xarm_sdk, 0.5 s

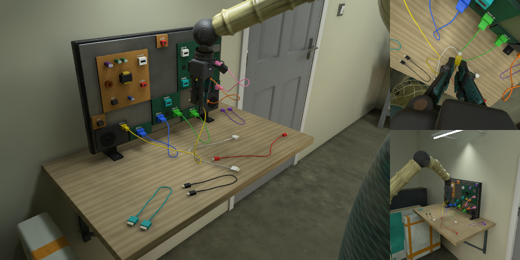R 806 -40 206, 9 3 -100, 38 -93 1, 12. Camera 14 575 589, 71 -54 -45, -60 -80 1
arm.set_servo_cartesian([806.5, -40.0, 206.4, 179.6, -5.7, 22.3])
arm.set_gripper_position(89)

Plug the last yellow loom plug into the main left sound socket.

arm.set_servo_cartesian([872.2, -157.9, 213.3, 179.6, -6.7, 7.3])
arm.set_gripper_position(0)
